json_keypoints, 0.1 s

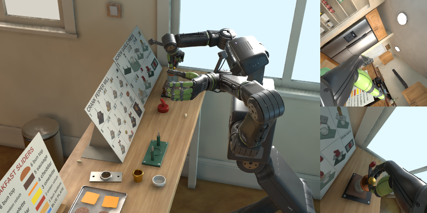R 407 -508 158, 0 0 -100, -22 -98 0, 20, tips 15 29 124, 24 64 125, 6 64 125, -10 42 56, -22 42 51. L 321 251 536, 98 12 17, 13 -99 -9, 96, tips 15 12 123, 21 -106 124, 4 -106 125, -13 -107 122, -28 -104 102. Base. Camera 155 1522 1291, 13 -82 -56, -99 -16 1
{"right": {"points": [406.7, -508.0, 277.7, 411.4, -488.1, 157.8, 402.6, -527.1, 157.7], "thumb": [14.6, 29.4, 123.8], "index": [23.8, 64.2, 124.7], "middle": [6.5, 64.5, 125.0], "ring": [-10.1, 42.5, 55.9], "little": [-21.8, 41.6, 51.1]}, "left": {"points": [203.7, 237.5, 515.4, 328.9, 194.2, 530.2, 313.5, 308.6, 541.0], "thumb": [15.0, 12.0, 123.1], "index": [21.1, -105.6, 124.2], "middle": [4.0, -106.2, 125.3], "ring": [-12.6, -106.9, 121.5], "little": [-28.1, -104.4, 102.2]}, "base": [0.0, 0.0, 0.000]}

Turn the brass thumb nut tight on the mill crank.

{"right": {"points": [406.7, -508.4, 277.8, 414.3, -498.8, 157.8, 399.0, -518.0, 157.8], "thumb": [16.6, 44.5, 119.6], "index": [22.4, 59.0, 123.1], "middle": [6.3, 57.4, 122.4], "ring": [-10.3, 42.6, 55.7], "little": [-21.2, 40.8, 51.7]}, "left": {"points": [203.3, 237.5, 516.0, 328.4, 194.1, 530.9, 313.1, 308.6, 541.4]}, "base": [-0.1, -0.1, 0.000]}
